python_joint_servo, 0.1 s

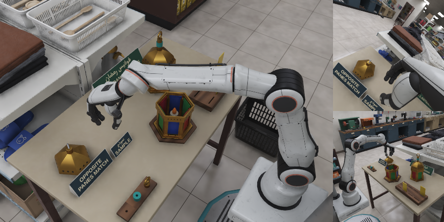R joints -22 18 84 -25 51 5, 701 244 169, -2 -1 -100, 99 15 -2, 42, tips 22 32 177, 34 96 179, 9 96 178, -14 57 94, -30 56 85. Torso joints 385. Base. Camera 155 743 1059, 34 -57 -75, -83 -56 5
arm.servo_j([-0.378, 0.313, 1.463, -0.436, 0.892, 0.095])
arm.gripper.move(0.042)
arm.move_thumb(0.022, 0.032, 0.177)
arm.move_index(0.034, 0.096, 0.179)
arm.move_middle(0.009, 0.096, 0.178)
arm.move_ring(-0.014, 0.057, 0.094)
arm.move_little(-0.030, 0.056, 0.085)
torso.move(0.385)
base.move(0.000, 0.000, 0.000)

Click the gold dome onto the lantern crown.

arm.servo_j([-0.427, 0.437, 1.310, -0.452, 0.909, 0.117])
arm.gripper.move(0.037)
arm.move_thumb(0.022, 0.037, 0.176)
arm.move_index(0.033, 0.092, 0.178)
arm.move_middle(0.009, 0.094, 0.178)
